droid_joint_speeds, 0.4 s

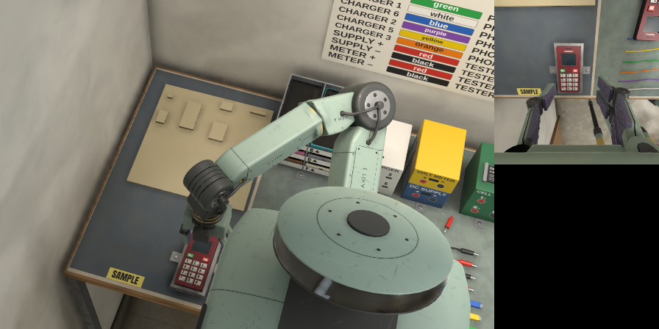R joints 1 113 -60 138 -53 91 144, 281 263 134, 0 1 -100, -1 -100 -1, 70. Torso joints 577. Base. Camera -330 93 1525, 50 9 -86, 26 -96 5

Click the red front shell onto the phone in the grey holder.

[0.03, 0.02, 0.10, 0.00, 0.08, 0.04, 0.00, 0.41, 0.000, 0.000, 0.000, 0.000]
